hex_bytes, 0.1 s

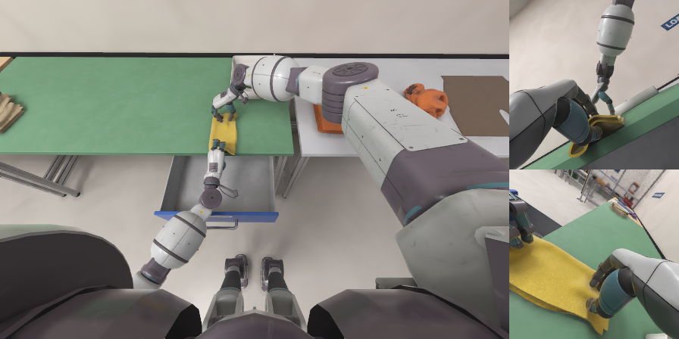R -153 689 654, 0 100 0, -100 0 1, 26, tips 21 35 153, 30 81 154, 6 81 154. L -152 677 455, 1 50 87, 0 87 -50, 15, tips 22 -40 153, 30 -76 154, 6 -75 154. Base. Head 0 63. Camera 1514, 0 89 46, 100 0 0

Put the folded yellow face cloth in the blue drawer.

800800800800800800C8B80080080080080080080080080080180A8087EC801800F028017F180080080F800800812800800800800800800
